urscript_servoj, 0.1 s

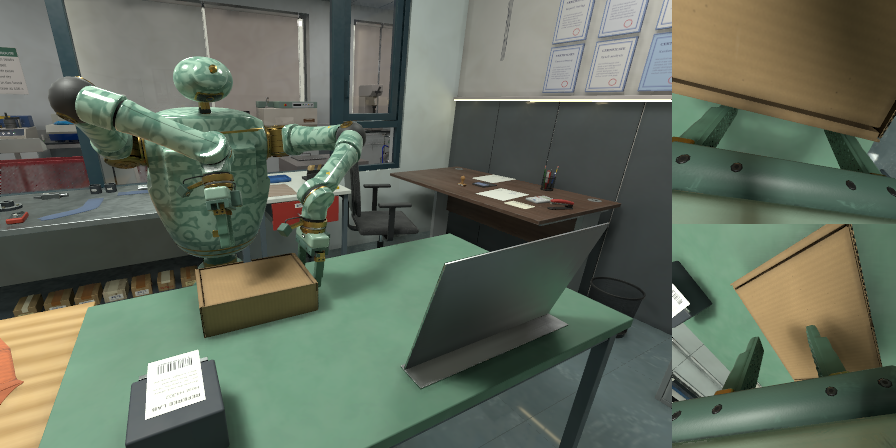R joints 127 12 -119 100 -108 73 -9, 524 -32 170, 36 -1 -93, -89 28 -35, 50. L joints 109 31 -121 89 123 -70 -19, 531 162 46, 1 -11 -99, -100 1 -1, 100. Torso joints 308. Base. Camera 1273 -130 475, -84 42 -34, 45 90 1
servoj([2.2152, 0.2102, -2.0830, 1.7440, -1.8782, 1.2688, -0.1517]) # right
rq_move(139) # right
servoj([1.8956, 0.5383, -2.1116, 1.5584, 2.1527, -1.2191, -0.3349]) # left
rq_move(24) # left
set_torso([0.308])
set_base([0.000, 0.000, 0.0000])

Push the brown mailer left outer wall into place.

servoj([1.8937, 0.5383, -2.1102, 1.5553, 2.1550, -1.2195, -0.3380]) # left
set_base([0.000, 0.000, -0.0001])
